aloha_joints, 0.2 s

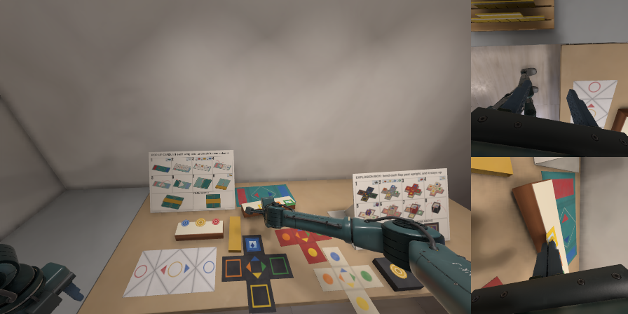R joints 59 32 -91 81 12 -53 -13, 620 -175 865, 75 -6 -66, 66 9 75, 0. L joints 84 97 -109 131 -106 71 112, 271 382 942, 0 -1 -100, 96 -26 1, 65. Torso joints 480. Base. Camera 120 -6 1433, 86 -6 -50, -6 -100 0
[1.474, 1.685, -1.895, 2.288, -1.843, 1.243, 1.948, 0.59, 1.032, 0.561, -1.588, 1.416, 0.215, -0.920, -0.220, 0.00, 0.480, 0.000, 0.000, 0.000]

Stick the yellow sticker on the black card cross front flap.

[1.474, 1.686, -1.895, 2.289, -1.843, 1.243, 1.948, 0.59, 1.031, 0.564, -1.585, 1.418, 0.216, -0.914, -0.216, 0.00, 0.480, 0.000, 0.000, 0.000]
